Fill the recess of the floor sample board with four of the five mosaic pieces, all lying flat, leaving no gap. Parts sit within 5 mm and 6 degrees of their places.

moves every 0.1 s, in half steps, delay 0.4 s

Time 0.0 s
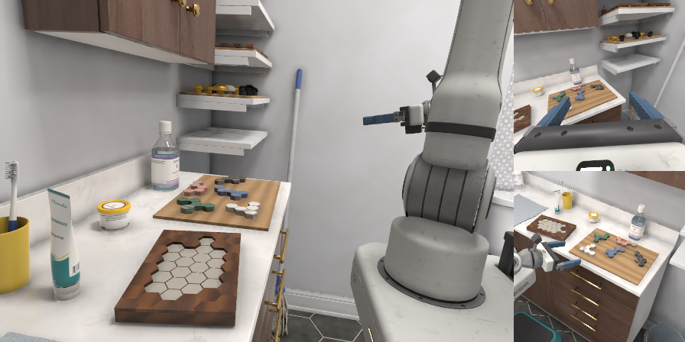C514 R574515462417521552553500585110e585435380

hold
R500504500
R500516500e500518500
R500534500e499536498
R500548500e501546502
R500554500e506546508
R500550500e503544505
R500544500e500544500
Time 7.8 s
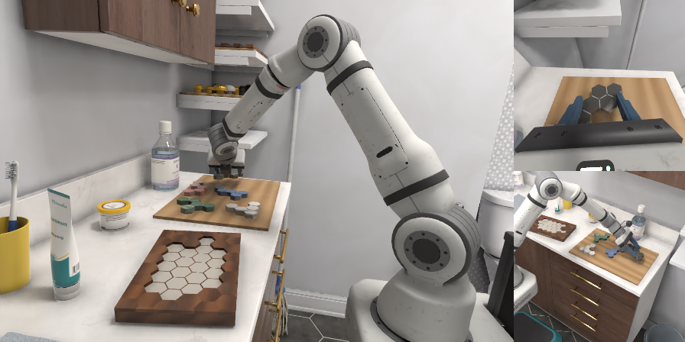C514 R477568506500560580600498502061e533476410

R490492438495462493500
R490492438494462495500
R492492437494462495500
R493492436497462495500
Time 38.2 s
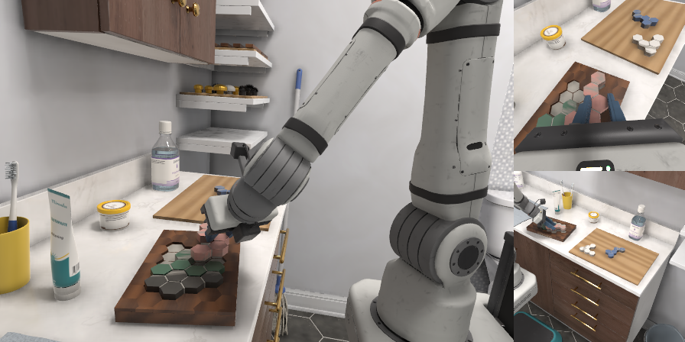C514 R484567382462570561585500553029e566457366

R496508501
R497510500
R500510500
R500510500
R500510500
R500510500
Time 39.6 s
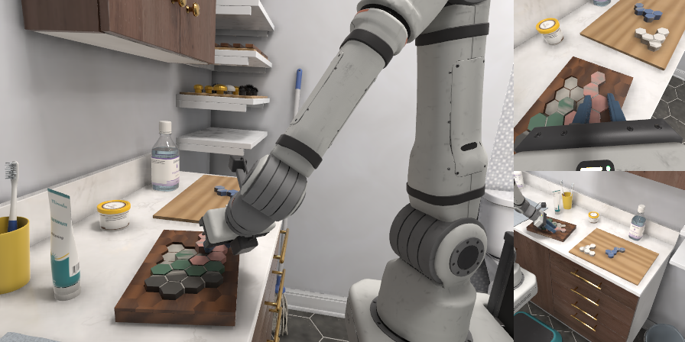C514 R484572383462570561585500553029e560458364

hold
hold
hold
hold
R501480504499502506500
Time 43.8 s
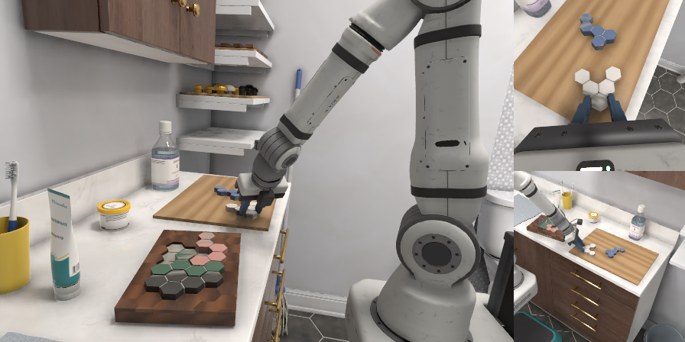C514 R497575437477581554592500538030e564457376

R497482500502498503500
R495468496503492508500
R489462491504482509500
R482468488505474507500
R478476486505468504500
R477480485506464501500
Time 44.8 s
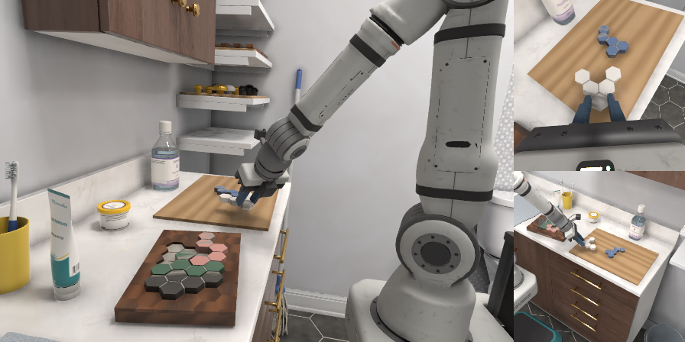C514 R494568434464578552584503554029e572456372

R479490481504464499500
R480490482504464499500
R480492482504464499500
R479494481504464499500
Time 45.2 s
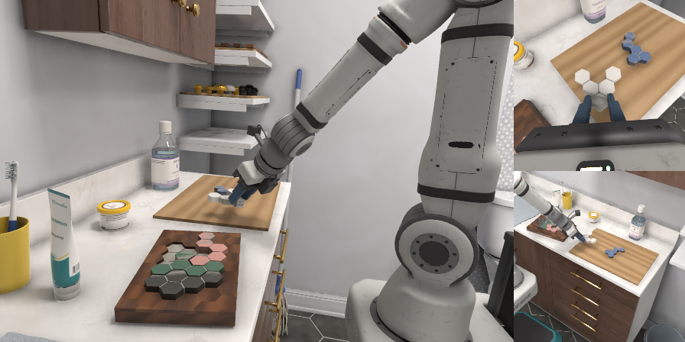C514 R489565431451576543567501574029e575456371

R479494481505464497500
R482494481505464497500
R483494480505464497500
R483494480504464499500
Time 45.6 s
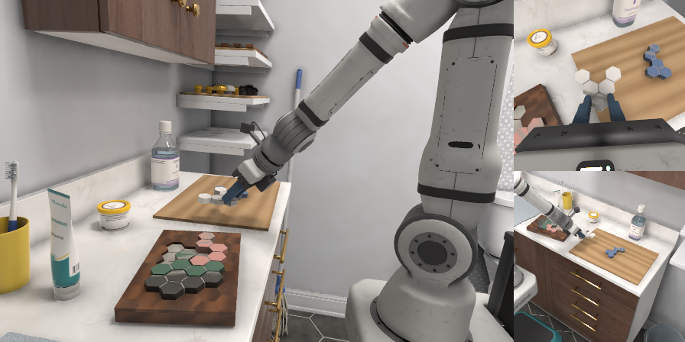C514 R484564427442575531545498589029e575456371

R483496480504464499500
R483496480504464499500
R483496480503464498500
R485496479503464498500
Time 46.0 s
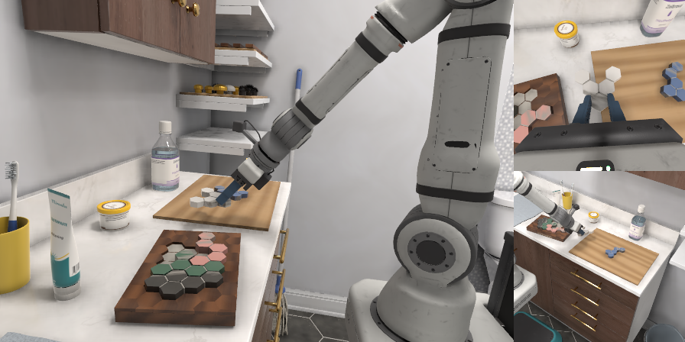C514 R480563423437576518520493598029e573456372

R486496480505464497500
R489498481503464498500
R488498484502470499500
R492498489503480500500
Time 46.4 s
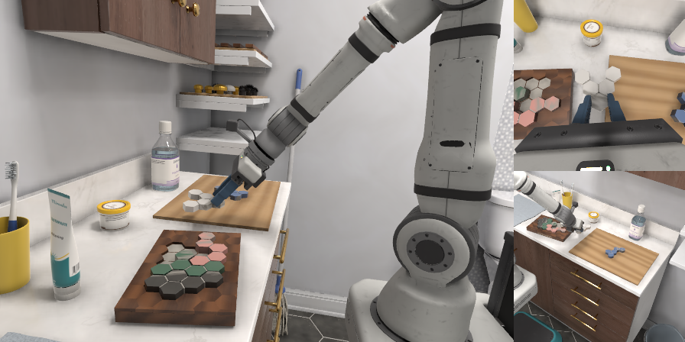C514 R477562418436576503494490599029e571457374

R495498493503490500500
R500498497500496500500
hold
hold
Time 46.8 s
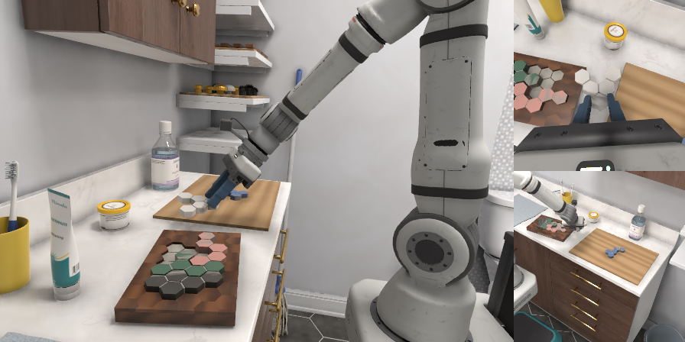C514 R474562415438578489469488594029e567457377

R497498495500492500500
R493498487502480499500
R490498483503470500500
R490498480503466500500
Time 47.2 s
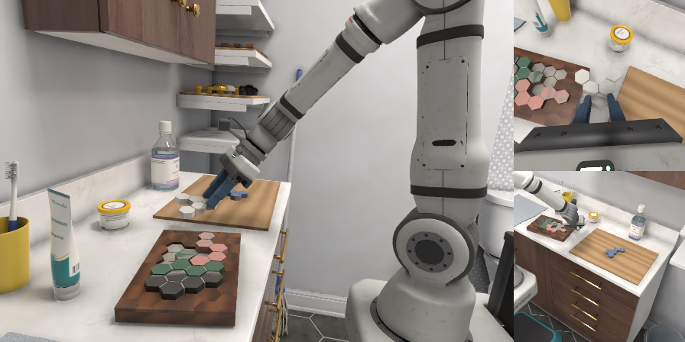C514 R473562414439578487464487593029e566457378

R490498480503464498500
R489500478503462498500
R489500478503462498500
R490498480502462499500
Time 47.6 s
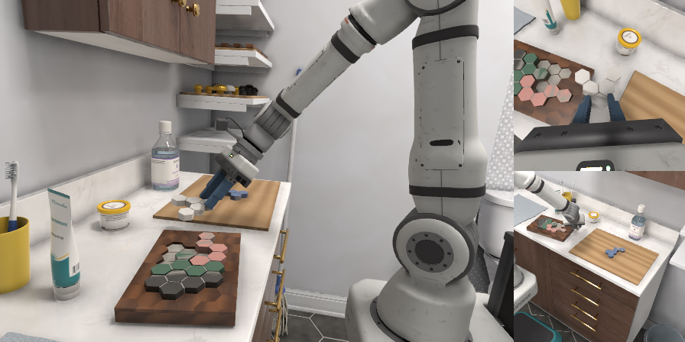C514 R472562411441578480453486587029e564457379

R492498479502462499500
R492500479500462497500
R491500477500462497500
R492500479500462497500
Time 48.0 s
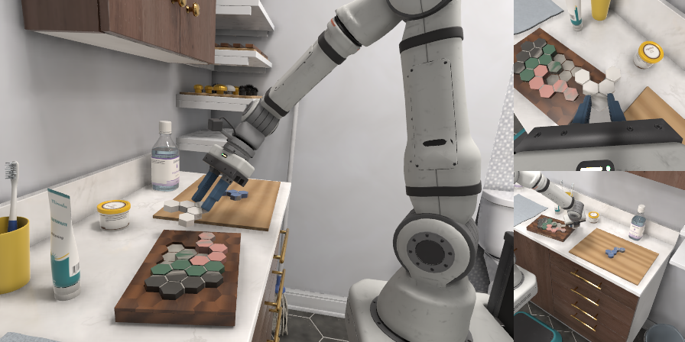C514 R470562407450580468431485571029e560459382

R494500477502462499500
R494500477502462499500
R494500477500462497500
R494502477499464496500
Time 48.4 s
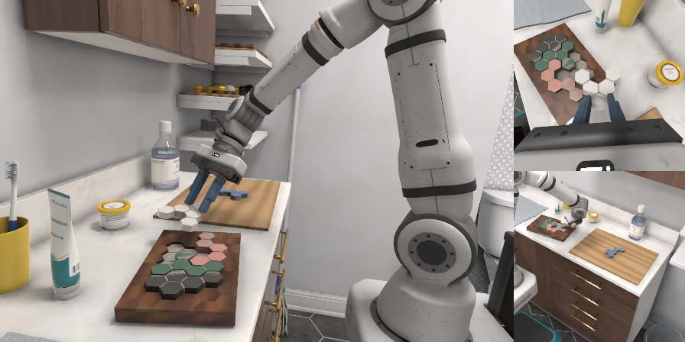C514 R468562402462581456414486549029e553460386

R495502479499464496500
R495502476500462497500
R495502476500462497500
R495502476499462496500
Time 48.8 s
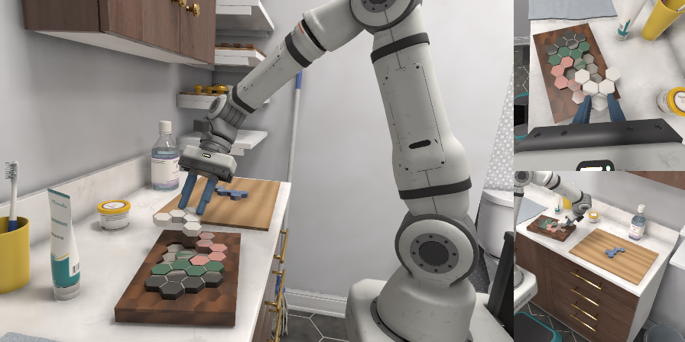C514 R467562397477583448403487523029e547463388

R497502478500462493500
R497504478500464493500
R498506477498464494500
R498506477497464492500
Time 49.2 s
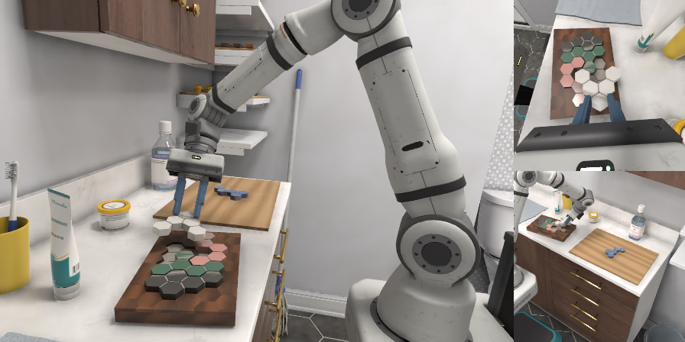C514 R466563393492583445401489499029e540465389

R498506480497468492500
R497508482498474494500
R501510487498480494500
R500510490498486494500
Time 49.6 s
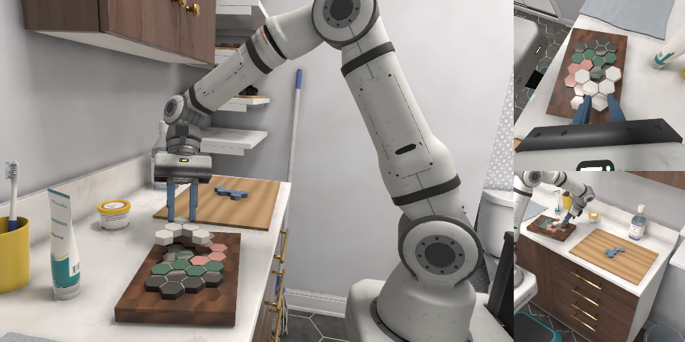C514 R465564388513583446405494469029e532469389

R499506496
R500502500
R501498502500500500500
hold
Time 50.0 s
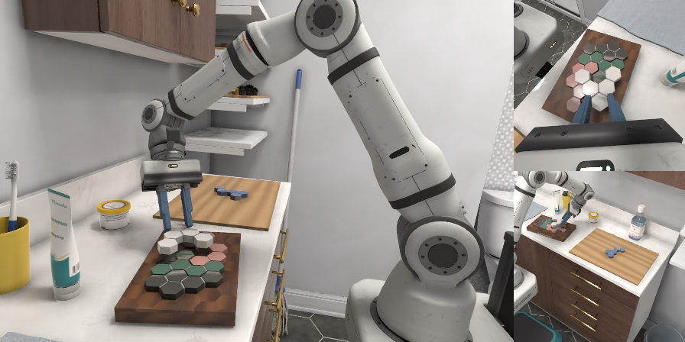C514 R465566384528581449413498451029e525472388

hold
hold
hold
R499500498
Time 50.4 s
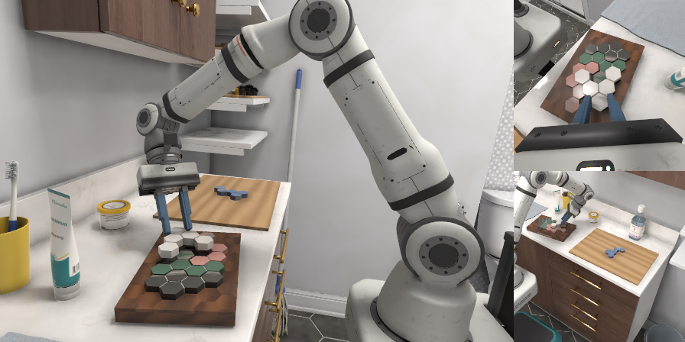C514 R465567384530581449415500448029e524473388

R497504495
R495506493500498500500
R497508495
R499508498
R500510500
R500510500
R500510500
